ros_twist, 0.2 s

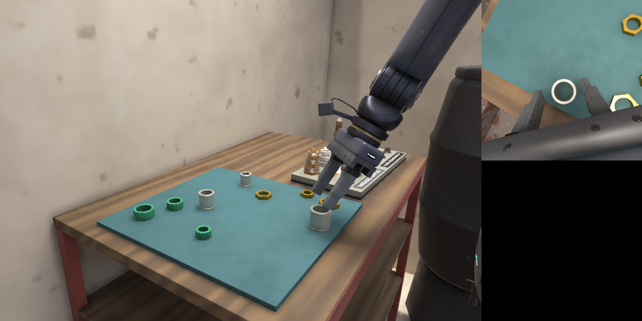R 423 57 899, 37 34 -87, 67 -75 -1, 54. Base. Camera 204 628 1168, 55 -77 -32, -81 -59 0

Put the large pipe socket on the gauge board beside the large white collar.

twist: {linear: {x: 0.001, y: 0.007, z: -0.078}, angular: {x: 0.00, y: 0.00, z: 0.04}}
gripper: {position: 0.054}
cmd_vel: {linear: {x: 0.000, y: 0.000}, angular: {z: 0.00}}
